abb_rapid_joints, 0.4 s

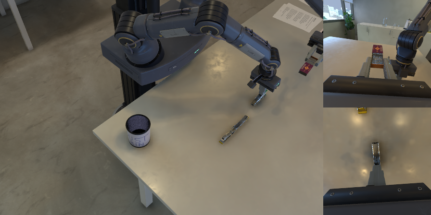R joints -28 71 4 72 -19 43 133, 501 124 804, 0 17 -98, -100 0 0, 0. L joints 31 59 16 55 44 87 63, 610 219 998, 9 -98 -18, -100 -10 1, 29. Torso joints 521. Base. Camera 864 -846 1923, -43 43 -79, 71 70 0
T_ROB_R: MoveAbsJ [-27.6,71.2,4.0,72.4,-18.6,42.9,133.3], vmax, fine, tool0;
T_ROB_R: g_MoveTo 0.0;
T_ROB_L: MoveAbsJ [30.5,59.5,15.7,54.9,43.7,87.1,63.3], vmax, fine, tool0;
T_ROB_L: g_MoveTo 28.8;
Set_torso [520.8];
Set_base [0.0,0.0,0.0];

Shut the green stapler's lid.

T_ROB_R: MoveAbsJ [-28.1,73.4,3.7,70.7,-18.5,42.1,133.6], vmax, fine, tool0;
T_ROB_L: MoveAbsJ [30.5,59.5,15.7,54.9,43.7,87.1,63.4], vmax, fine, tool0;
T_ROB_L: g_MoveTo 22.5;
Set_base [-0.1,0.1,0.0];
